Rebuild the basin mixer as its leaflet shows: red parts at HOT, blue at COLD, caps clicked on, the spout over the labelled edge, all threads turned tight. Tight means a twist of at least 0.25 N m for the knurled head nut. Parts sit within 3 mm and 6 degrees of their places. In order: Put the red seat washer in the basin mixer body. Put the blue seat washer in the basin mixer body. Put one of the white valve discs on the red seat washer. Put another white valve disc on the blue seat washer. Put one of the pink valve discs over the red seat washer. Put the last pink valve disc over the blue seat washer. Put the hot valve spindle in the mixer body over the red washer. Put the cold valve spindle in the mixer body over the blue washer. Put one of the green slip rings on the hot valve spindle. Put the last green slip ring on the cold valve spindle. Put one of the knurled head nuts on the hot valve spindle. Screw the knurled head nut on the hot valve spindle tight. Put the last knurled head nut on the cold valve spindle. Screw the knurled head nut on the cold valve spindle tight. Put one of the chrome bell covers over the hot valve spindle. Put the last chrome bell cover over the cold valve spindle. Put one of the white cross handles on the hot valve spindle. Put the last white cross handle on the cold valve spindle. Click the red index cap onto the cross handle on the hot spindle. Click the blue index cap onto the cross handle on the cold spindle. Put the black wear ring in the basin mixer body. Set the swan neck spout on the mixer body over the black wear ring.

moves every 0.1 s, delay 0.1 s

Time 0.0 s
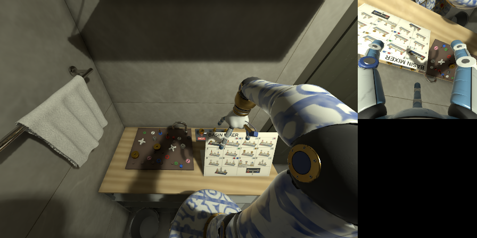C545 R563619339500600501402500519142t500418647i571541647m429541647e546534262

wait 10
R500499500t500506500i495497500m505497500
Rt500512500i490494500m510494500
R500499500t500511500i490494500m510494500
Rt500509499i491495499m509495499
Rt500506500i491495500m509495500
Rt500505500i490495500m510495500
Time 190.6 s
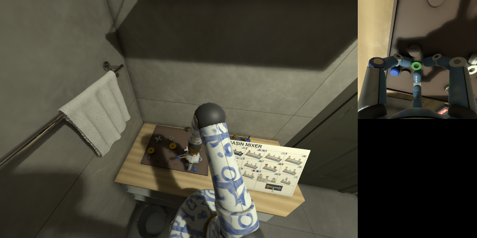C545 R525707347500600500534500594023t500481633i517510633m483510632e525569318

Rt500504500i496497500m504498500
Rt500504500i496497500m504497500
Rt500499500i496498500m500499500
Rt500500498i498499498m502499498
Rt500503497i496498496m505497496
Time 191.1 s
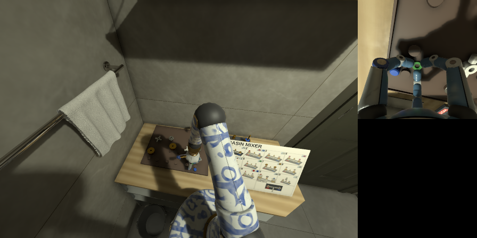C545 R525707347500600500534500594017t500483633i513507633m485509633e525569318

hold
Rt500502499i497499498m504498498
hold
R500501500
hold
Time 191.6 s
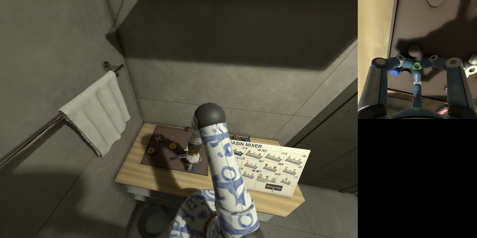C545 R525708347500600500534500594016t500484632i513507632m485508632e525569318

R500499500i497498498
R500497500
R500495500
R501493500t500503499
R503490502
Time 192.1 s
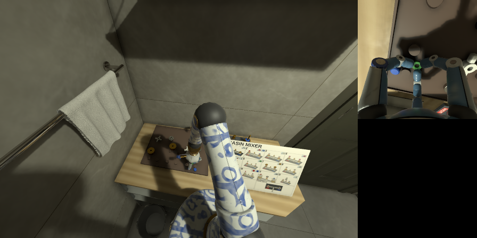C545 R525706347500600500534500594016t500484632i513507632m486508632e525567317

R508487508
R515484516
R528481525
R539478533
R546478536
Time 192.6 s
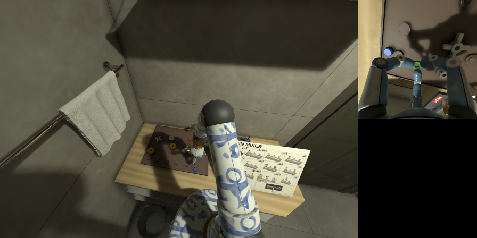C545 R534698355500600500534500594016t500484632i513507632m486508632e530564315

R548479535
R550481533
R552482530501500500500
R553483527
R554483525
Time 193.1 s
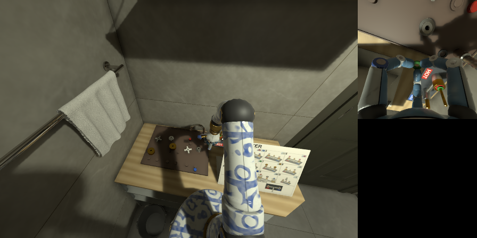C545 R563686373499600500534501594016t500484632i513507632m486508632e548566318

R556484523
R557484521
R558485518
R559485515
R560486512
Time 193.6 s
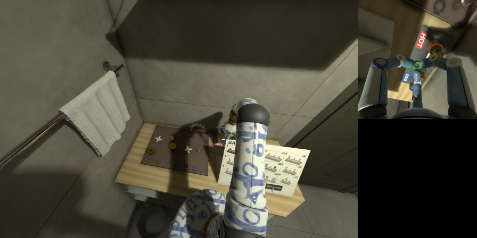C545 R591679382500600499534501594016t500484632i513507632m486508632e560572320

R560487510
R561489507m503497497
R559491504
R551494501
R540498500
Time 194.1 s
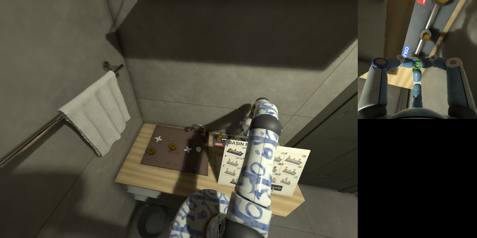C545 R622673386499600499534501594016t500484632i513507632m486508632e578585321

R525502499
R513505499
R505504500
R502503501501500500500
hold
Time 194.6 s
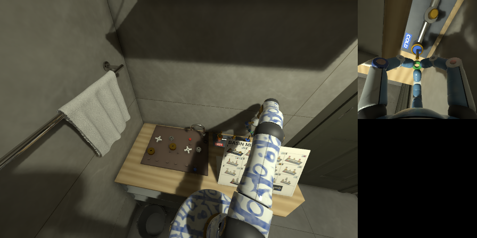C545 R632674385500600500534501594016t500484632i513507632m485508632e586595321

R499500500
hold
hold
hold
R500505500499500500500
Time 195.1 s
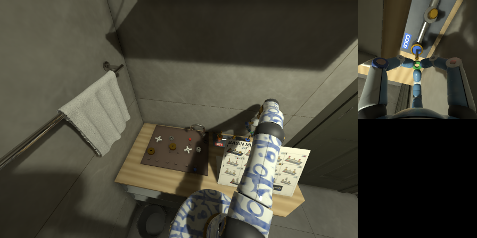C545 R632674385500600500534500594016t500484632i513507632m485508632e586594321

R500511500498500501500
R500512500498500502500
R499510499498500501500t500503497i498498499m503497498
R499509500
R500508500
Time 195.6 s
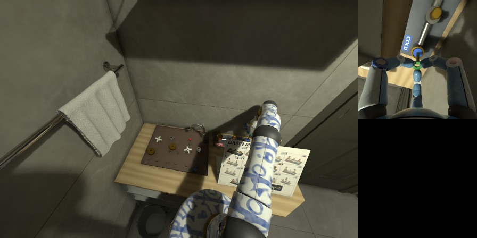C545 R632679385498600497534503594016t500484632i513507632m486508632e587600322

R500511500
R500516500
R500521500
R500524500
R500520500
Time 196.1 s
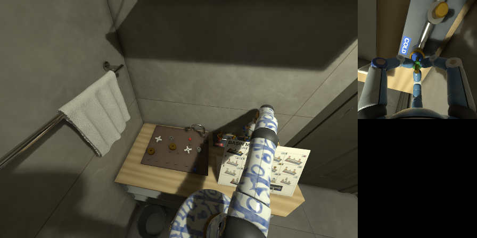C545 R632689385498600497534504594016t500484632i513507632m486508632e587607323

R500515500
R500508500
R500504500
hold
R500501500
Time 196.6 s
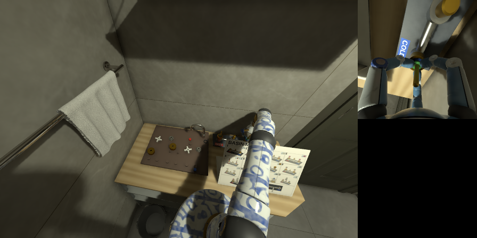C545 R632693385498600497534504594016t500484632i513507632m486508632e587610323

hold
hold
hold
Rt500501499i499499499m502498499
Rt500501500i499500500m501500500
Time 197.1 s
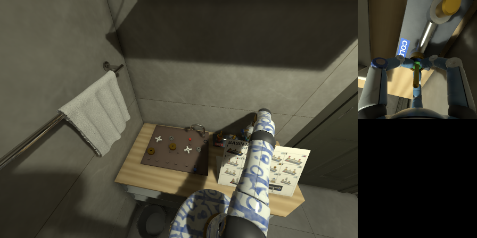C545 R632693385498600497534503594016t500484632i513507632m486508632e588610323

Rt500499500i501501500m499501500
Rt500498500i502501500m498501500
Rt500497500i503501500m497501500
Rt500497500i504502500
Rt500498501
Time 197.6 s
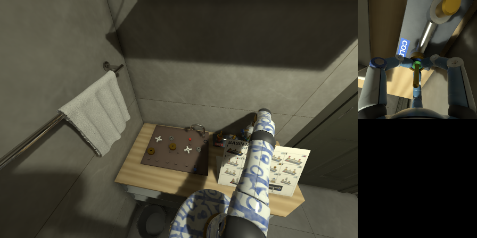C545 R632693385498600497534503594022t500481632i516508632m483509632e588610323

Rm499501501
Ri501501501
hold
hold
R500492500
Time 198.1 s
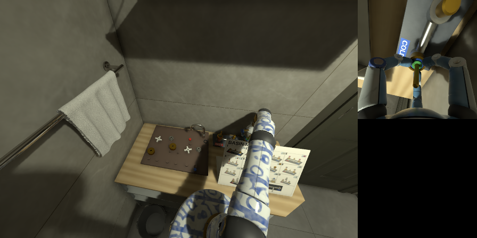C545 R632693385498600497534503594025t500480633i518510633m482510633e588610323

R500483500
R500471501
R500463501
R496460500
R488461499500498500500
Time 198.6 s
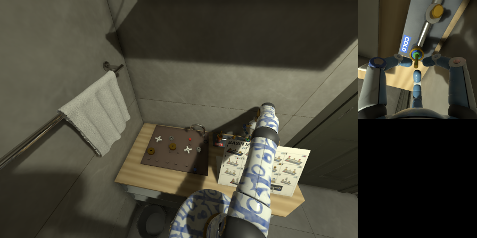C545 R631678386498600497534503594025t500480633i518510633m482510633e586600322

R472470499500496500500
R456480497500494500500
R446485496501492500500
R444486495501492500500
R445486495501492500500
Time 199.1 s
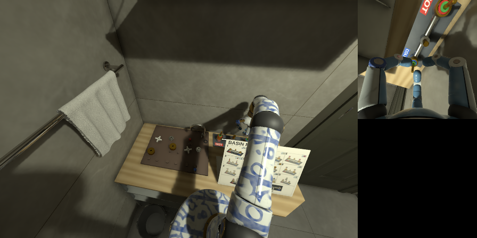C545 R609667385499600499523501597025t500480633i518510633m482510633e572575319

R447488496500492500500
R459493497500494500500
R473499498500496500500
R486504499e490498501
R494505500
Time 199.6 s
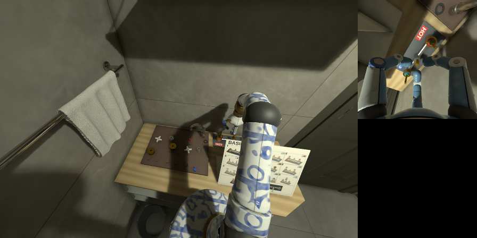C545 R590664384500600501514500599025t500480633i518510633m482510633e562566316

R499504500
hold
hold
hold
hold
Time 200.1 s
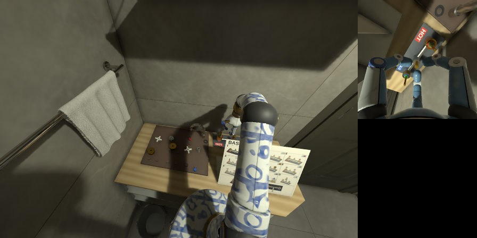C545 R590665383500600500514500599025t500480633i518510633m482510633e561567316

Rt500497502i502502502m498501502
Rt500484511i513508511m487508511
Rt500466515i532519516m467519516
Rt500450511i545526511m455526511
Rt500460503i539523502m461523502
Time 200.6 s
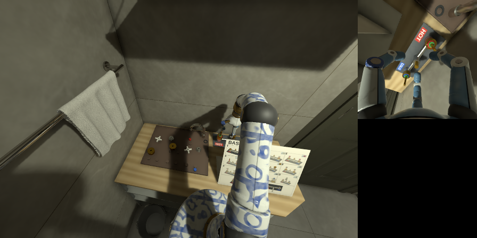C545 R590665383500600500514500599094t500446649i548527649m452527649e561567316

Rt500472498
hold
Rt500495499
Rt500498500
Rt500500499m499500500
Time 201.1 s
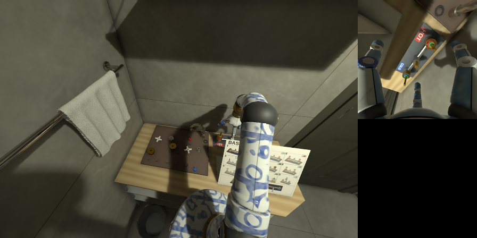C545 R590665383500600500514500599142t500418647i570541647m430541647e561567316

R497500499t500511500i495497500m505497500
R492500499500499500500t500513500i490494500m510494500
R483501499500497500500t500512500i490494500m510494500
R473502498500496500500t500507500i491494500m510494500
R464504498500495500500t500506500i490494500m510494500
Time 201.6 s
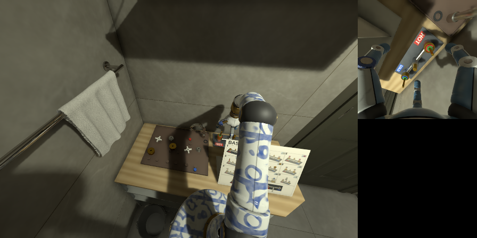C545 R585666383500600500511500599122t500432647i560535647m440535647e560566316

R458506498500494500500t500504500i490494500m510494500
R455508497500493500500t500505500i490495500m510494500
R455509496499493500500t500506500i490495500m510494500
R455509497499494500500t500508500i490494500m510494500
R455511498500494500500t500508500i496498500m504498500
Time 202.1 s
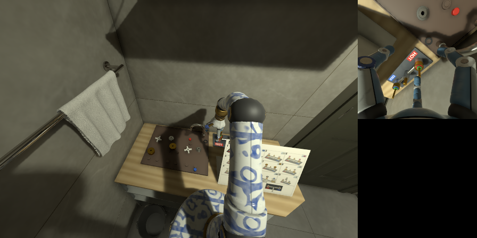C545 R562670382500600500500500600093t500440647i545526647m455526647e550563315

R455512497500493500500t500509500i496497500m504498500
R455512497500493500500t500509500
R455513497500493500500t500498500
R455514496500494501500t500502500i492496499m507496499
R456514497500494501500t500500499i499500500m501500500
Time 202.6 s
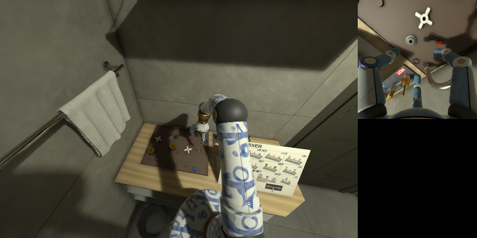C545 R536677381500600500487500599078t500449647i539522647m461522647e537565317

R456515497500494500500t500506499i496498499m504498499
R455516497500493500500t500504500i503502500m497501500
R455516497500493500500
R456517497500493500500
R455517497501494501500
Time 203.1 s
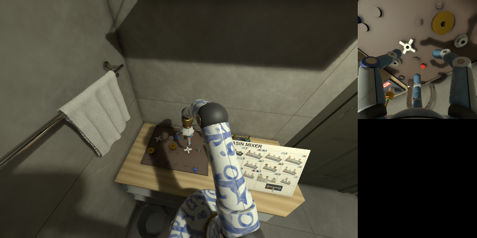C545 R512686380501600499475501597074t500454647i539523646m461522646e525571319

R457517497501494501500
R461516497500494500500
R468513498500495500500
R478509499
R489505499501499501500
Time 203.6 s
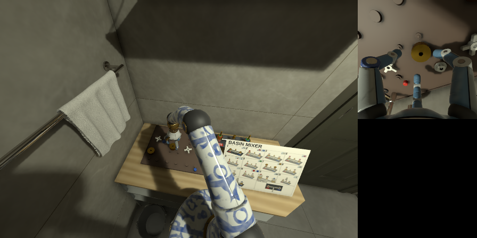C545 R494693379501600499466501594075t500455647i539523646m461522646e516578321

R496502499
hold
hold
hold
hold
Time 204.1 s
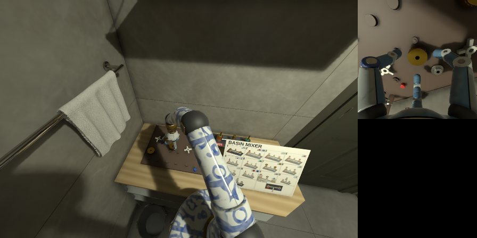C545 R492694379500600500466500594075t500455647i539523646m461522646e515579321

R500508501t500505500i496497500m504498500
R501516501
R501517501t500505500i496497500m504498500
R500513501t500505500i496498500m504498500
R500508501500500500500t500505500i496498500m504498500
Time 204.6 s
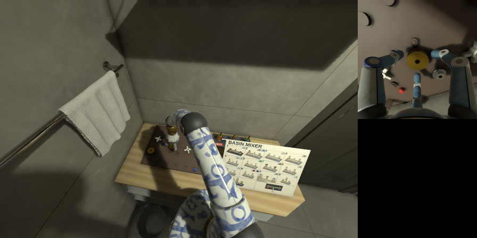C545 R492700379500600500466500594064t500461647i535520647m465520646e514584323

R500505500t500505500i496498500m504498500
Rt500505500i496498500m504498500
Rt500505500i496498500m504498500
Rt500505500i496498500m504498500
Rt500500499i496498500m504498500
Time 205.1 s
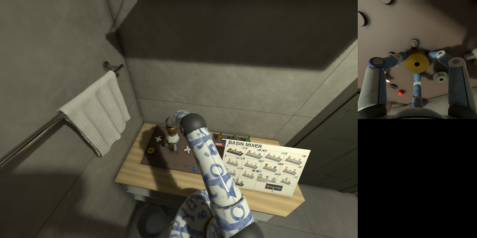C545 R492702379500600500466500594052t500467647i530517647m470517646e514585323

Ri499499500m504498500
Rt500505499i497498499m503498499
Rt500512497i489494496m510494496
Rt500518495i481489493m517490493
R500499500t500518494i479487491m520488491
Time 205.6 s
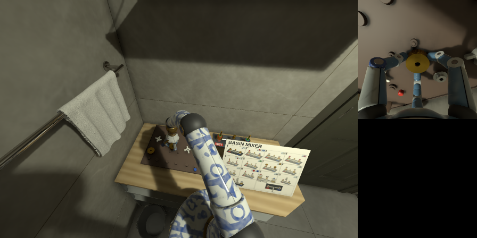C545 R492702379500600500466500594048t500469646i528517646m473516646e514585323

R501493500500499500500
R504485500500497500500
R514480501500489500500
R527478503500478500500
R543477505500466500500
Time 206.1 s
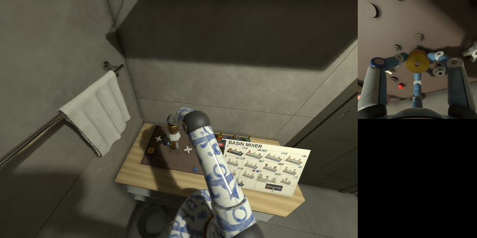C545 R496696380500600500455500589047t500469646i527517646m473516646e517581322

R554476506500458500500
R559477507500455500500
R560479509500455500500
R561480510500456500500
R561480510499456500500
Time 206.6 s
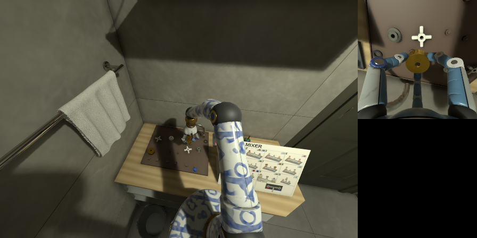C545 R529683383500600500403500525047t500469646i527517646m473516646e545570321

R560480511500457500500
R560481512500458500500
R560481513500458500500
R560481513500459500500
R560482514500460500500
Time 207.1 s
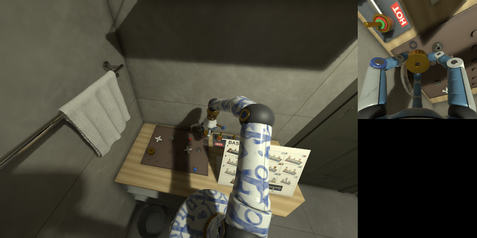C545 R558674389500600500410500456047t500469646i527517646m473516646e563571319

R558485515501462500500
R547491513501470500500i481486491
R533496509500479500500
R518501506500488500500
R508504503
